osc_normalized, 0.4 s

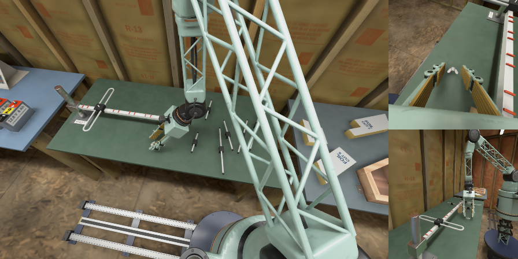R 421 506 41, -19 61 -76, 95 30 0, 56. Base. Camera 49 223 799, 54 10 -84, 18 -98 0

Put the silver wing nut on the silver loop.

[-0.003, 0.010, -0.053, 0.000, 0.000, 0.000, 0.37, 0.000, 0.000, 0.000]
